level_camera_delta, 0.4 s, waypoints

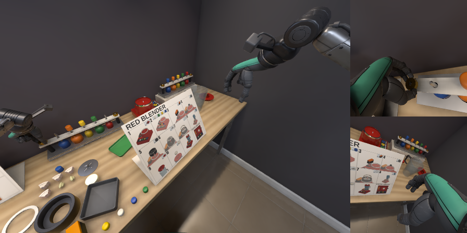R 218 204 387, -1 100 -1, -26 1 97, 63, tips 15 7 125, 24 85 125, 6 85 125, -10 40 66, -22 39 59. L -664 460 374, 0 100 1, 93 0 -36, 23, tips 16 -27 124, 24 -65 125, 6 -65 125, -10 -41 58, -21 -41 52. Base. Head 0 36. Camera 571, 0 63 78, 100 0 0

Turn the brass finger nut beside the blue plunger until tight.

R500500500500502500501t500500500i500500500m500500500r500500500l500500500 L499499500501552500486t499484496i499506498m499507497r500500499l500499498 B500500500 E499499
